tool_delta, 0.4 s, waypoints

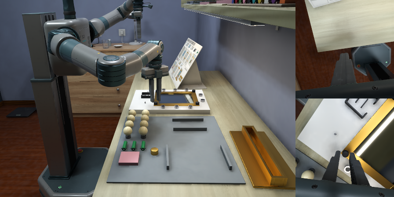R 26 452 1168, 0 100 0, 89 0 46, 25. L -64 210 1751, 0 100 0, -5 0 -100, 0. Base. Camera 512, -1 36 93, 100 3 0

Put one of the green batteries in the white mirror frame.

R447443468500499438500 L500500500500500500501 B500500500
